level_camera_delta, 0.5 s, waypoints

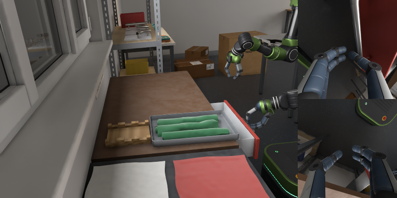R 483 537 1547, 0 100 -1, 63 0 -78, 24, tips 0 -21 146, 12 20 146, -12 20 147. L 464 663 1153, -51 84 16, -80 -54 26, 6, tips 0 12 145, 12 -11 147, -12 -11 147. Base. Camera 1370, -3 39 92, 100 7 0

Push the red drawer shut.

R500500500500500500499t500499500i500500500m500500500 L438500495505499515502t500502501i500500500m500499500 B500500500
